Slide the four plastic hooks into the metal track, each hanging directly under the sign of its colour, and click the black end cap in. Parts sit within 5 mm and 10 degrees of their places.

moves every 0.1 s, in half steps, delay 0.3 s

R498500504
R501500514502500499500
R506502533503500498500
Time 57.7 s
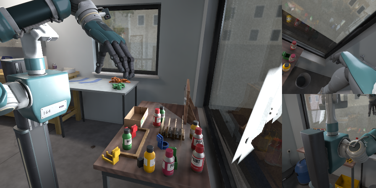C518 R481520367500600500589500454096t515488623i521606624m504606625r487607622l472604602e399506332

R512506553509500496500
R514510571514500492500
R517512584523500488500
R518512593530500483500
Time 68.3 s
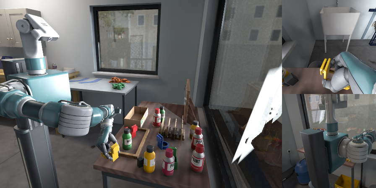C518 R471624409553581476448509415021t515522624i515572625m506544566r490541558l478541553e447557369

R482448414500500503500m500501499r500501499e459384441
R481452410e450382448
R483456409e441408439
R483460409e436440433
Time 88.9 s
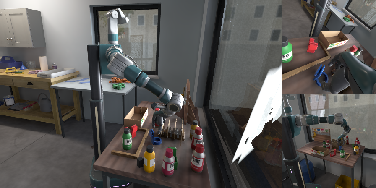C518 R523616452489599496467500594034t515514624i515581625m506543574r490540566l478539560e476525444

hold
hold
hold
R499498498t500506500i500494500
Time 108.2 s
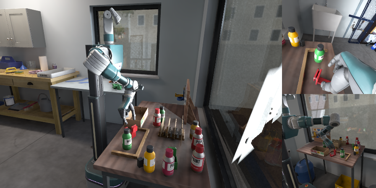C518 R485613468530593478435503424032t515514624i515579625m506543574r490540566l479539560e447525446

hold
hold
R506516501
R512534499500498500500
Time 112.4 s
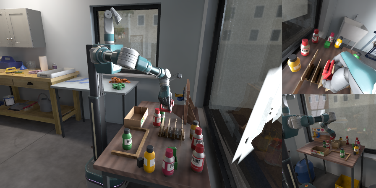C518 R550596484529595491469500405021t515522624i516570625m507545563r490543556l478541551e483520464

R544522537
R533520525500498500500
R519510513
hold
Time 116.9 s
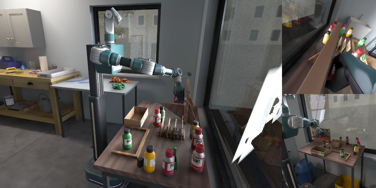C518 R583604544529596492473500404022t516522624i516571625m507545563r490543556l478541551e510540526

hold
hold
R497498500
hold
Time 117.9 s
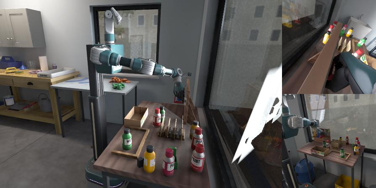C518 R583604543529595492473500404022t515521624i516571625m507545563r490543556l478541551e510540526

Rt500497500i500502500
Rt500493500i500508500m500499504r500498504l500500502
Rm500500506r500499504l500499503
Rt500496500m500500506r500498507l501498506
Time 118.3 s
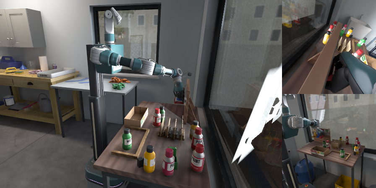C518 R583604543529595492473500404026t515518624i515573625m507545563r490543556l478541551e510540525

Rm500500506
Rm500499505r500500503l500500503
Rr500500502l500500502
Rr500500502
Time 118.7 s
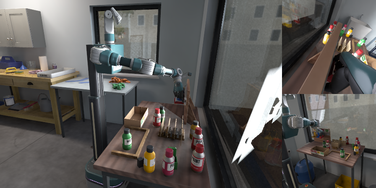C518 R583604543529595492473500404035t515512624i515581626m507545570r490541563l479539556e510540525

hold
R490488503m500500501r500500502l501500501
R477472506
R461454504500498500500
R446442497501494502500l500500501
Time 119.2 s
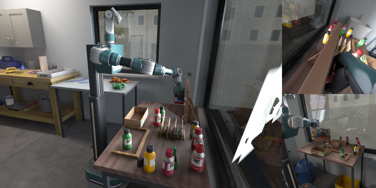C518 R583604543529595492473500404035t515512624i515581626m507544573r490541565l478539558e510540525

R442446471502488506500
R446460435501480509500e480464394
R454482405502472513500e469454382
R460496391502466516500
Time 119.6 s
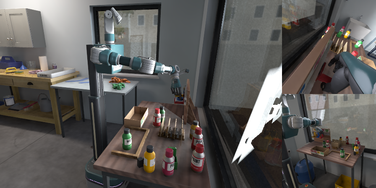C518 R577596544529596493475500403035t515512624i515581626m507544574r490541566l479539559e510536516

R466504389501462519500
R470508391500458520500
R473508391498454521500
R474508393495450521500
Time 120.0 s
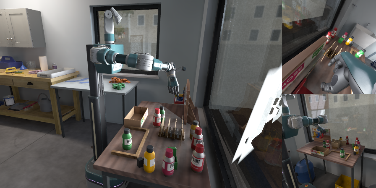C518 R566592524520598499497500400035t515512624i515581626m507544574r490541566l479539560e502526488

R474508393494448522500e431490422
R473510394491448521500e428498428
R471512395488446521500e429494436
R472510397487444519500
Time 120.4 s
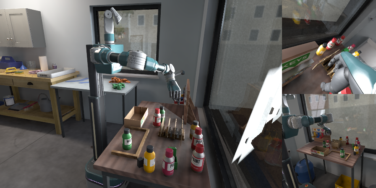C518 R561594502506600502529500404035t515512624i515581626m507544574r490541566l479539560e489522470

R475508397484446519500
R473508398484446519500
R470510398482448516500
R469510396482448513500
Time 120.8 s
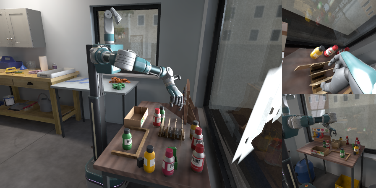C518 R556596482493600495559500419035t515512624i515581626m507544574r490541566l479539560e478521460

R469510396481450511500
R469510396481454508500
R469510396483458507500
R468512395484462505500e443496482
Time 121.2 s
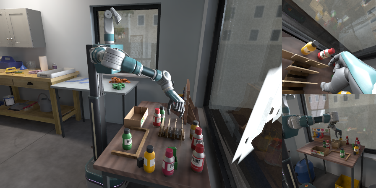C518 R550598457487596477587500450035t515512624i515581626m507544574r490541566l479539560e461519450

R469514399485466503500
R472520407487472502500
R479528426491480501500
R486536451496488501500
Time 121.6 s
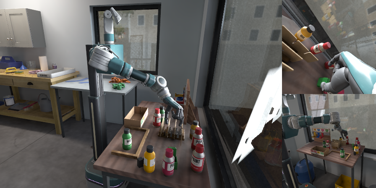C518 R544601434491592462597500477035t515512624i515581626m507544574r490541566l479539560e449519446

R494532475497494500500
R497516492
hold
hold
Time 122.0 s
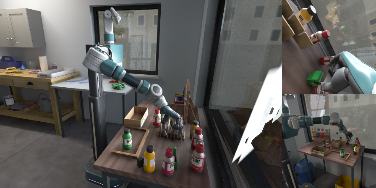C518 R541607420495590457599500490035t515512624i515581626m507544574r490541566l479539560e447521446

hold
hold
hold
R501498504
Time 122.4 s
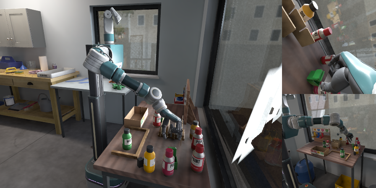C518 R541608420496590456600500490035t515512624i515581626m507544574r490541566l479539560e447522446

hold
R501498504
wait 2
R500510497t500501500i499499500
R501524492500502500500
R501536487i500499500
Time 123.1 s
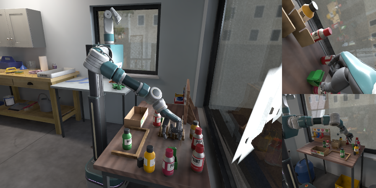C518 R541608420496590456600500490035t515512624i515581626m507544574r490541566l479539560e447522446

R499538486
R498534484
R498528487
R497520492
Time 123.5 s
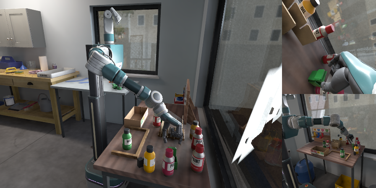C518 R542615417495590457599500489034t515513624i515580626m507544574r490541566l479539560e450525447

R496514495
R498508497
hold
hold
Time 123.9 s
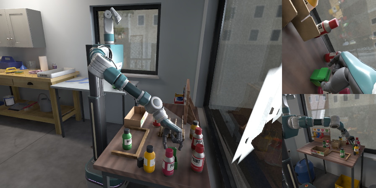C518 R541619414495590457599500489034t515513624i515580626m507544574r490541566l479539560e451527447

R498498504
hold
Rt500505500i500494500
R496498505t500511500i500489500
R495498506t500512500i500489500
Rt500506500i500494500
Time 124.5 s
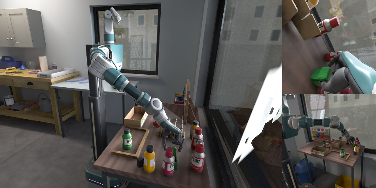C518 R541620414495590457599500489034t515513624i515580626m507544574r490541566l479539560e452528447

Rt500501499i500495499
Rt501508498i502488497m500500498r500500498l500500498
Rt501516496i502482495m500500497r500500497l501500497
Rt501519496i502482495m500500497
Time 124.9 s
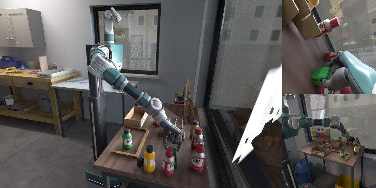C518 R541620414495590457599500489022t515520625i515572626m507544574r490541566l479539560e451528447

R497490507500504500500t501520495i502482495m500500497r500500497l501501497
R498474514500510500500m500500497r500500497
R497468527500522500500m500500497l500500498
R494476544498540501500m500500497r500500497l500500498
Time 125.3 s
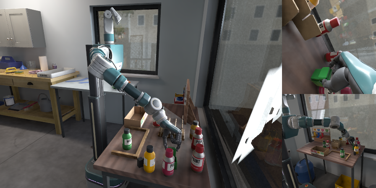C518 R541620414495590457599500489020t515521624i515569625m507544571r490541564l479539557e451528447

R494488554498552501500
R496494552500556500500t502518496m500500497r500501497l500501498
R495498548500556500500
R494498546500558500500m500500497r500501497l500501498
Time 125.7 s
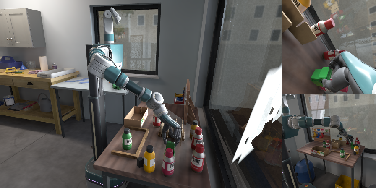C518 R540615420486590458595500469020t515522624i515569625m507544567r490541560l479540554e451527447

R494502549498556501500e558508525
R493508552498552501500
R493516545498540501500m500501499r500501499
R494524526500522500500
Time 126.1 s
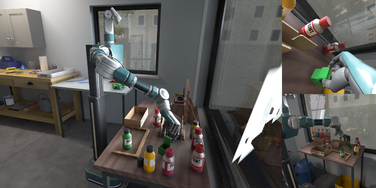C518 R538615431470590469572500431020t515522624i515569625m507544564r490542557l478541552e462529451

R496520508500508500500
R497512502
hold
R500498503
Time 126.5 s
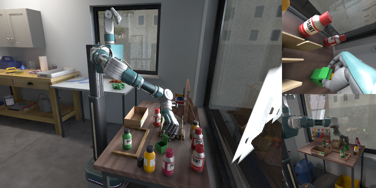C518 R537619437465590474558500419020t515522624i515569625m507545563r490542556l478541551e468532454

hold
Rt501514497i502486497
Rt500505499i500495499
R498500501t500499500i500501500
Rt500499500i500501500
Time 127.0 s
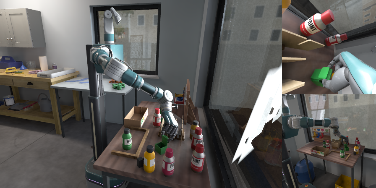C518 R537620437464590474558500419020t515522624i515569625m507545563r490542556l478541551e468533455

Rt500498500i500502500
Rt500498500i500502500
R497498502502500499500t500494500i500506500m500499502r500499501l500499501
R490498497508502487500t500490500i500512500m500499505r500497503l500499504
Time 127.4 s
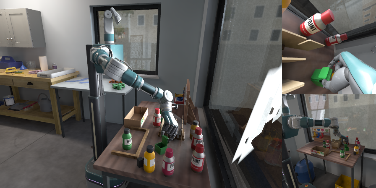C518 R537620437465590474558500419023t515520624i515571625m507545563r490542556l478541551e468533455

R481498491517502473500m500498507r500498506l500499503
R476498488526500464500t500495500m500499507l501499506
R476498488528500460500m499500506r500500503
R480500490527500458500r500500502l501499504
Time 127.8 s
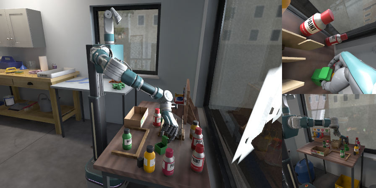C518 R537620437467591476558500419032t515514624i515578625m507544565r490541557l478540553e466533454

R481504491527500458500r500500502
R483506493529500459500m500500501r500500502l500500501
R484508492529502459500r500500502
R485512493527502458500r500500502
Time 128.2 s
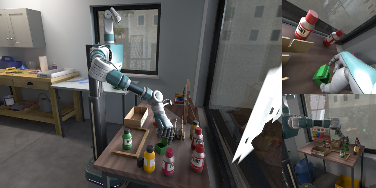C518 R533621434496600497558500418040t515509624i515584625m506543573r490540563l479539559e445532446

R486518495525500460500
R492524499521500468500
R498528501515500477500
R505526506508500487500
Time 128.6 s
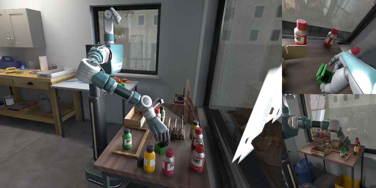C518 R531623433524596516557500418040t515509624i515584625m506543574r490540566l479539559e432535445

R506520508504500495500
R505510506
hold
hold
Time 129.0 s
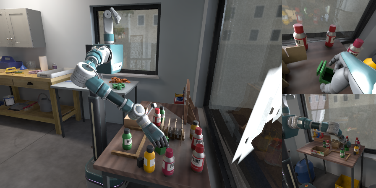C518 R531628433537589525557500418040t515509624i515584625m506543574r490540566l479539559e430538445

hold
R497498502t500506500i500494500
R494498502t500511500i500489500
Rt500511500i500488500
R497500502t500502500i500498500
